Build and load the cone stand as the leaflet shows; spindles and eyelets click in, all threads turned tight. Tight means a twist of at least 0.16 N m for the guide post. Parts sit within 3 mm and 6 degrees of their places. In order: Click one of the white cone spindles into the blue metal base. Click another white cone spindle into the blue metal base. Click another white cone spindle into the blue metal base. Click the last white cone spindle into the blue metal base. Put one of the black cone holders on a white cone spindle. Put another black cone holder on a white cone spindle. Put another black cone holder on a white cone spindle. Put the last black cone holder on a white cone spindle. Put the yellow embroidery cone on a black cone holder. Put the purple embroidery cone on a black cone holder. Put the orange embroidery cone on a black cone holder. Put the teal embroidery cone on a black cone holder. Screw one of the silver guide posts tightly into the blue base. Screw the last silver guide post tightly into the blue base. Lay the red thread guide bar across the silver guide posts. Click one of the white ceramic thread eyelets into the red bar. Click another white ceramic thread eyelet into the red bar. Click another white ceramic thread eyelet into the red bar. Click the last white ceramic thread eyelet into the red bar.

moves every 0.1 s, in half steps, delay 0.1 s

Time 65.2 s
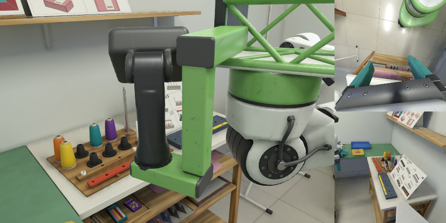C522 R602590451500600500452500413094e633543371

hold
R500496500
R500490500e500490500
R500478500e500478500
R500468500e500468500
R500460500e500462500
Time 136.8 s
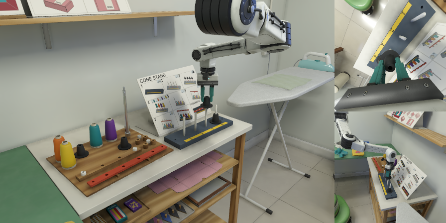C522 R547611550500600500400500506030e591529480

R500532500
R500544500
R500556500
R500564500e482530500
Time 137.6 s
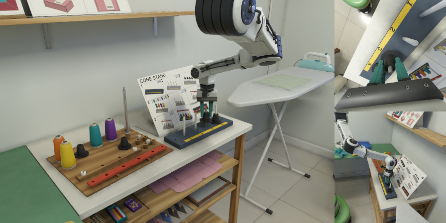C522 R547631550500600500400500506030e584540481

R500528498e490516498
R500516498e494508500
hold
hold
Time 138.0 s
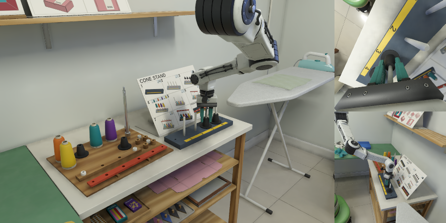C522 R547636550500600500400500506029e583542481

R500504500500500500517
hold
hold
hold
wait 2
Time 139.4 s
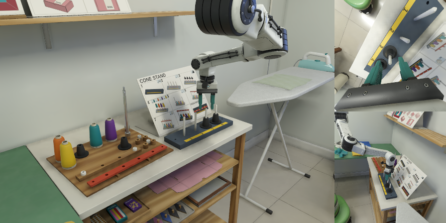C522 R545616549500600500400500506046e591531480

R437482445e508498494
R427490433e502506496
R419494429500502500500e496512498
R413498429500504500500e486516504
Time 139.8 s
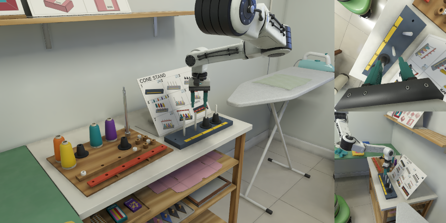C522 R532612537500600500400500506046e592532479

R409502435500506502500e476522510
R407508439498506502500e466526517
R405514443498506500500
R403518447
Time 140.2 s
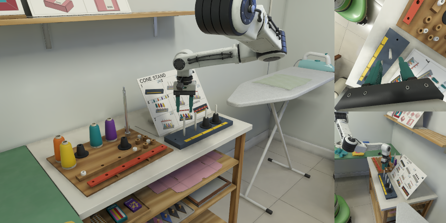C522 R513613523500600500401500510046e585537482

R403520451500504500500
R401524456500506500500
R401526458500506500500e426536521
R399528460e422532521
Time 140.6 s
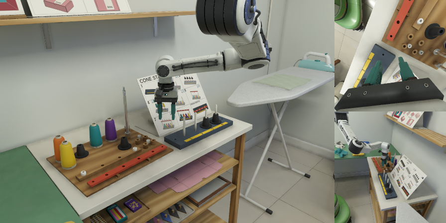C522 R493618513501600500401501514046e571545486

R401528462500504502500e418530517
R399528466500506502500e414532513
R397524468500506500500e408528511
R396522470502506500500e404526507
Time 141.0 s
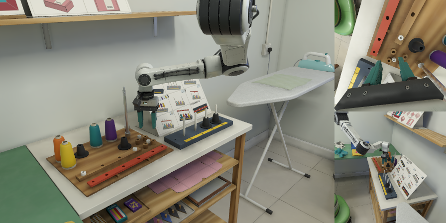C522 R472624505500600499402500517046e553551489

R394518474e402518506
R396518476500504502500e400514502
R394516478500506502500e396510498
R392512482500506500500e394504494
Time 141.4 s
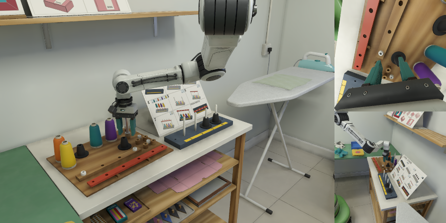C522 R453627500500600500402500520046e537554490

R390508486500504500500e390498490
R390504490500504502500e390490486
R392502492502504502500e392486480
R396504494502504502500e392484474
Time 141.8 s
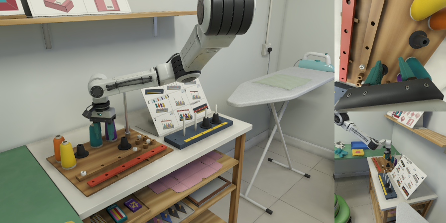C522 R431629497501600499403501524046e514553488

R408506495e402482472
R426506497
R446504499
R466504499
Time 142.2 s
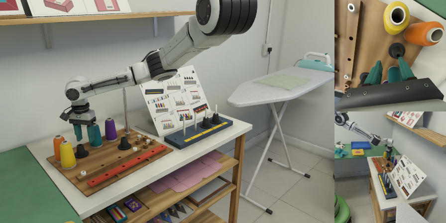C522 R412631495500600500403500526046e493550481

R482502500
R492502500500500500500
R496500502
R498500500
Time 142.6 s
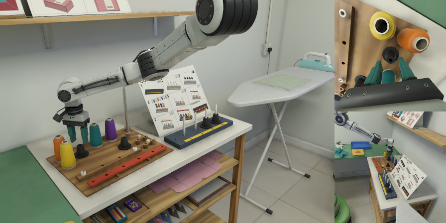C522 R406632495500600500403500526046e487549478

hold
hold
R500500500
hold
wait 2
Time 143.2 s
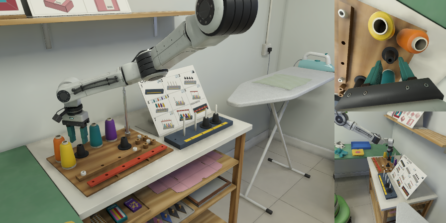C522 R406632495500600500403500526046e487549478

R500518500
R500536500
R502544498
R502536500
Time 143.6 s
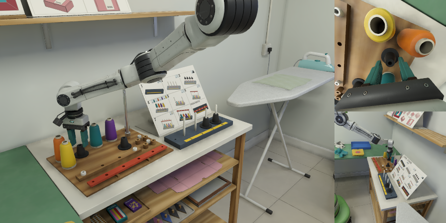C522 R406637495500600500403500526046e486550476

R500522500
R500508502
R500500500
R500500500500500500480
hold
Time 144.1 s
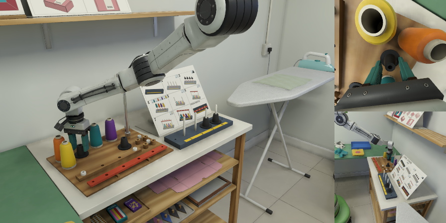C522 R406641495500600500403500526046e484552473

R500498500
hold
hold
hold
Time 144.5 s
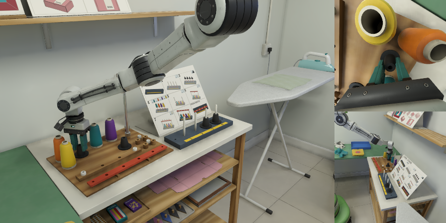C522 R406641495500600500403500526031e484552473

hold
hold
R504482500
R512466500e528490528
R528464502e547492539
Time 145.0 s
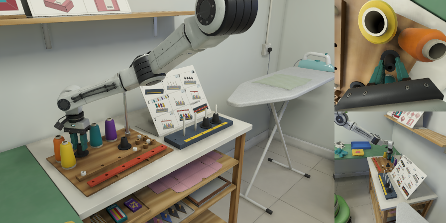C522 R407637495500600500403500526031e486551476

R548470499
R572472499
R592468501
R602468502e615510534
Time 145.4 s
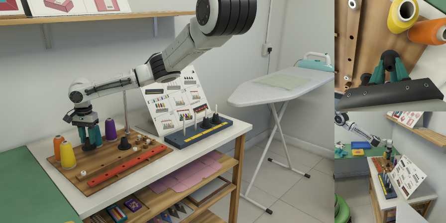C522 R418632495500600500403500526031e498552483

R606468502e612504528
R606468506e610500522
R606468512e606498516
R604466522e602494510
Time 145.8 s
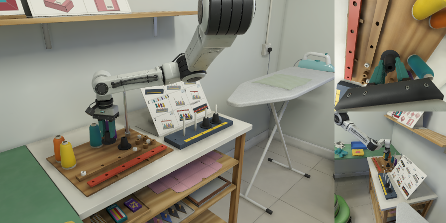C522 R442624497499600500403499526031e527554490

R602466528e598488506
R599466536e594480505
R597466543e588476503
R595466551e584474501
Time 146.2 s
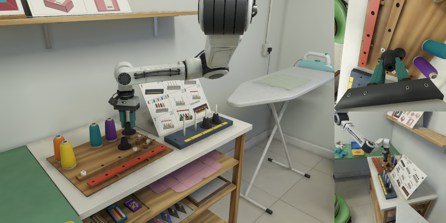C522 R463617504500600500403500526031e547550491

R593466555e578472499
R591468555e574470495
R593472553e572472489
R595478553e572472485
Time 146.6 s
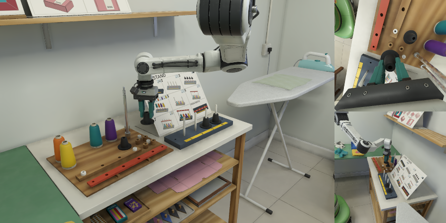C522 R479611514500600500403500525031e560546490

R597482551e570474481
R599484548e566476479
R601486544e564478475
R601490542e562478473
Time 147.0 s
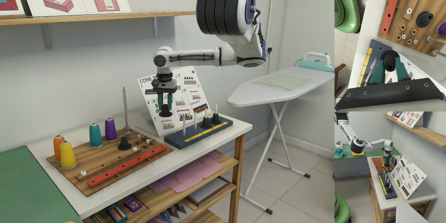C522 R502608526500600500403500526031e578540485

R601492540e556478473
R597496539e550482473
R593498537e542484475
R576504531e532490480
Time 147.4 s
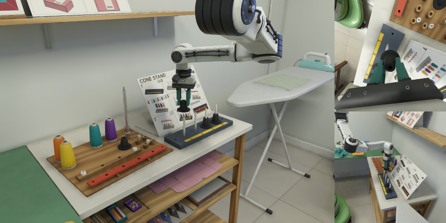C522 R520607533500600500403500526031e586537481

R560508525e522494484
R538510515
R524508510
R512506504
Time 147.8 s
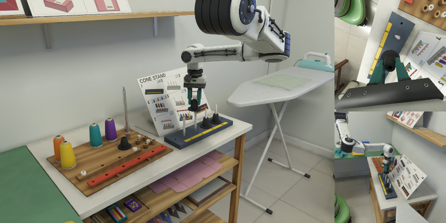C522 R532609538500600500403500526031e591535478

R506502502
hold
hold
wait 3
R500512500
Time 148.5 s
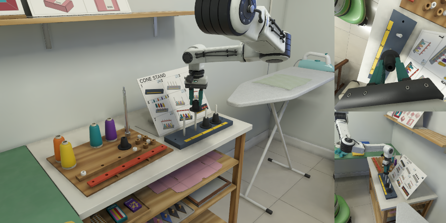C522 R532609538500600500403500526031e591535477

R500524500
R500532500
R500532500
R500544500
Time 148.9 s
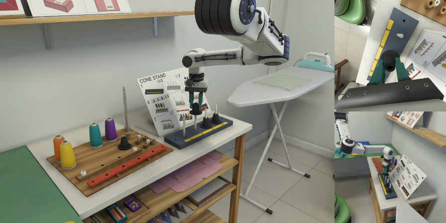C522 R532615538500600500403500526031e590539477

R500556500e488524498
R500564500e484526498
R500564500e484528496
R500558500e484528494
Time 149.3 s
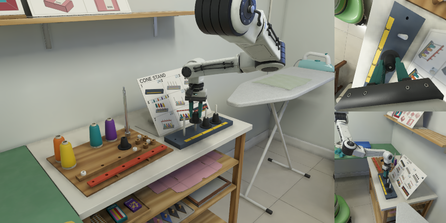C522 R532627538500600500403500526031e587544477

R500548498e486524496
R500536500e488516498
R500528500
R500516500
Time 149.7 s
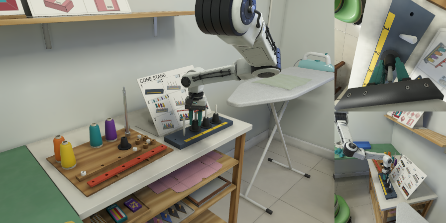C522 R532636538500600500403500526031e584548476

hold
hold
R500500500500500500515
hold
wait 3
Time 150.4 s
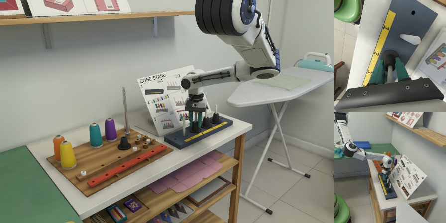C522 R532636538500600500403500526031e584548476

hold
R500496500
R500476500
R500452500
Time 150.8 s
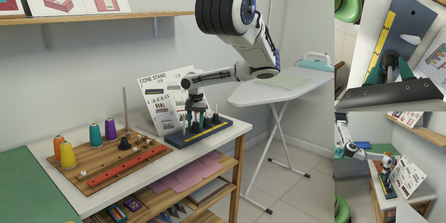C522 R532636538500600500403500526046e584548476

R502428500
R500414500e526458506
R494418496e522458506
R486436488e516470504
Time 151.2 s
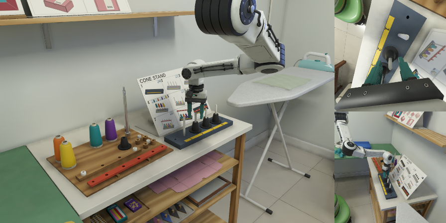C522 R532623538500600500403500526046e588543476

R470462474e506488502
R451482459e496502502
R433494445e488512502
R423500437e480520504
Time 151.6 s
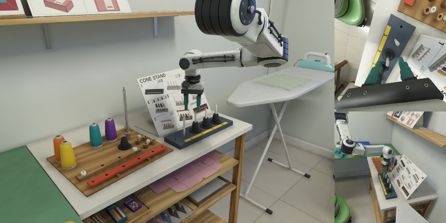C522 R526614533500600500403500526046e589539477

R415506433e472526508
R413508433e464528513
R413514437e458530513
R411522441e450532515
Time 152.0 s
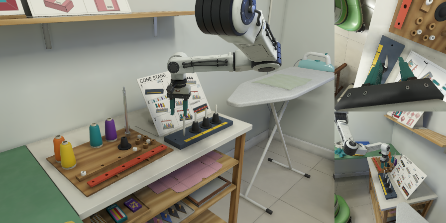C522 R510615520500600500403500526046e584544479

R409530447
R409534453
R405534465
R402532478
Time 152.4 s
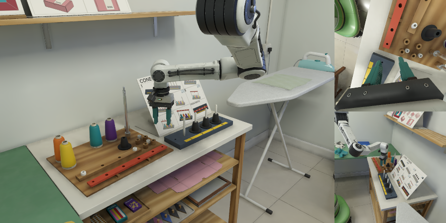C522 R491620509500600500403500526046e572551482

R396528494e406518523
R396524506e402510526
R400520514e402504522
R408518517e408502515
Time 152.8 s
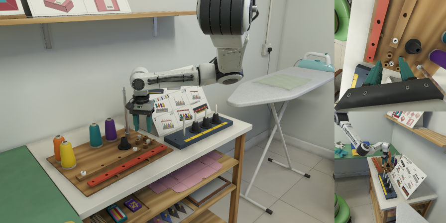C522 R468627506501600500403501526046e547556487

R424516517e422498511
R440516515e438498505
R460512511
R478508506
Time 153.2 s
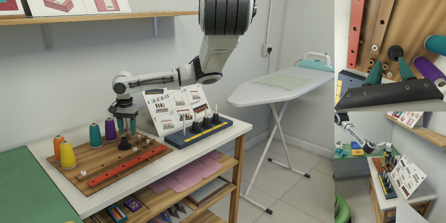C522 R453631509501600500403501526046e533556488

R490506502
R494502502
hold
hold
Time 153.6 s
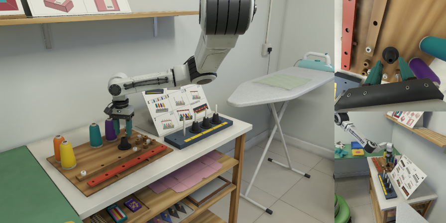C522 R450632510500600500403500526046e531556488

hold
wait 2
R500518500
R502538500
R500546498
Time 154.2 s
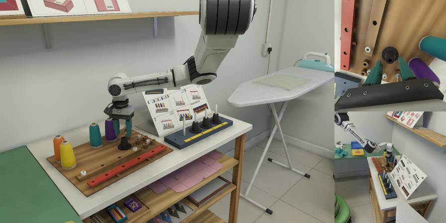C522 R450634510500600500403500526046e531558487

R500538498
R500522500
hold
hold
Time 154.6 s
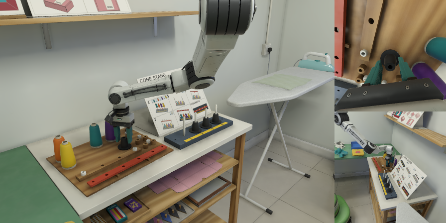C522 R450641510500600500403500526046e529560485

R500500498500500500480
hold
hold
hold
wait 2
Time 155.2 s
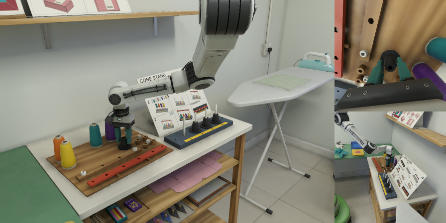C522 R450641510500600500403500526032e529560485

hold
hold
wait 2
R502478500e508488510
R504454500e516480516
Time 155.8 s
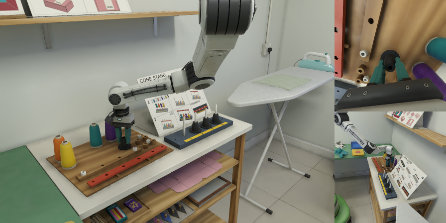C522 R450641510500600500403500526031e529560485

R512430502e528474520
R524416502e540472519
R548416499e560472515
R570426499e578476507
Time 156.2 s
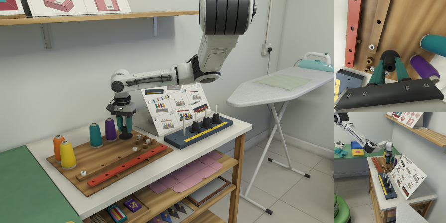C522 R454626510500600500403500525031e535555489

R586444499e590482499
R596458501e594486491
R602468500e596488483
R604470504e594486477
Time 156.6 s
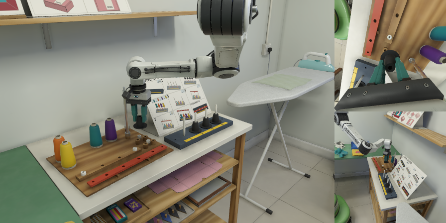C522 R475614510500600500403500526031e558550488

R602472510e590482475
R600474518e584476475
R598478530e576474475
R595484539e566474475
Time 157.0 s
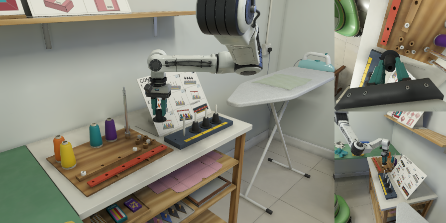C522 R495609514500600500403500525031e576546483

R589492545e556478477
R583498543e550480477
R569502535
R554502527
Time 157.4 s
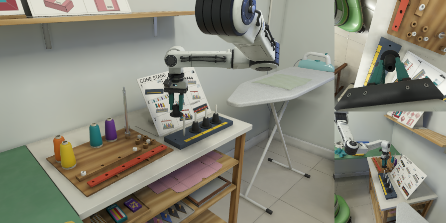C522 R512608523500600500403500526031e586542479

R534506517
R522506512
R510504506
R504502502
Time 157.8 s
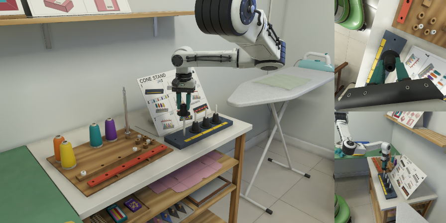C522 R518609526500600500403500526031e588542477

R502500500
hold
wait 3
R500512500
R500524500
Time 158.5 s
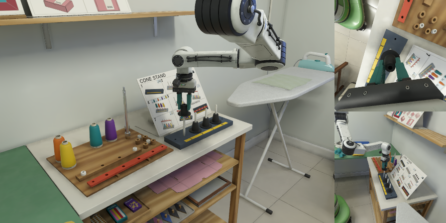C522 R518609526500600500403500526031e588542477

R498530500
R500532502
R500542502
R500556500e490520494
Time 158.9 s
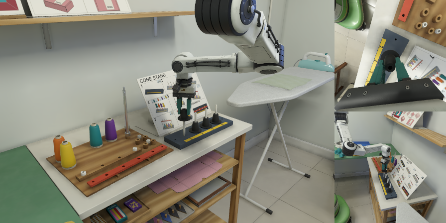C522 R518617526500600500403500526031e586546476

R500564498e488524494
R500564500e486526492
R500558500e486526492
R500548500
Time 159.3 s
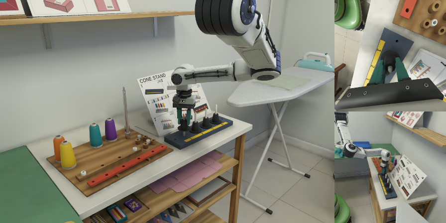C522 R518630526500600499403500526031e583551475

R500536500
R500526498
R500516500
R500506500
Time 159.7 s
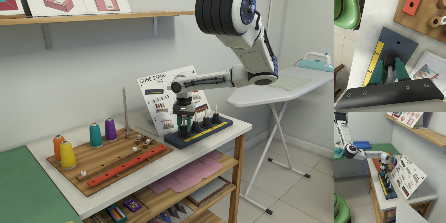C522 R518636526500600500403500526030e582553474

hold
hold
R500500500500500500516
hold
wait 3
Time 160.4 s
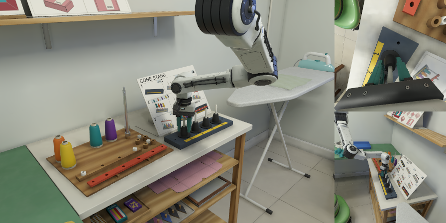C522 R518637526500600500403500526045e581554474

hold
R500488500
R500466500
R500440500
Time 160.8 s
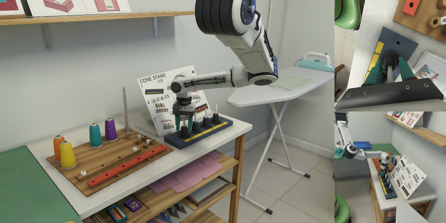C522 R518635526500600500403500526046e582554474

R502418500e524462510
R498414498500500500513e522456514
R490426496
R474448488
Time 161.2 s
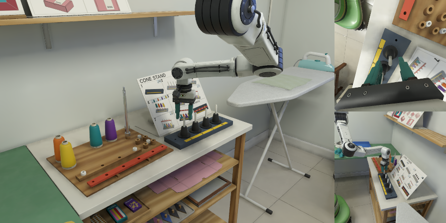C522 R517618526500600500403500526051e586545476

R454472481500498500500
R432488471500494500500
R413496463500492500500
R401496460500490500500e443510533
